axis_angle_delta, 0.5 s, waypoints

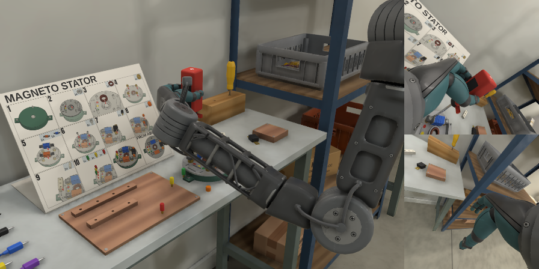R 384 -30 109, 0 0 -100, 100 0 0, 86, tips 15 -4 125, 24 97 125, 6 98 125, -10 40 66. L 434 508 227, 64 -76 -10, -77 -64 -1, 36, tips 15 -20 124, 20 -71 125, 4 -72 126, -12 -72 121. Base. Camera -473 733 529, 88 -25 -41, -27 -96 1

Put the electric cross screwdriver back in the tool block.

right position: 0.0 0.0 0.0; gripper: 8.7; thumb: 0.0 0.0 0.0; index: 0.0 0.1 0.0; middle: 0.0 0.0 0.0; ring: 0.0 0.0 0.0
left position: 0.3 -0.1 3.0; gripper: 2.1; thumb: 0.3 -3.4 -1.1; index: 0.0 1.9 -0.5; middle: 0.1 1.0 -0.3; ring: 0.1 0.6 -0.1
base: 0.0 0.0 0.0
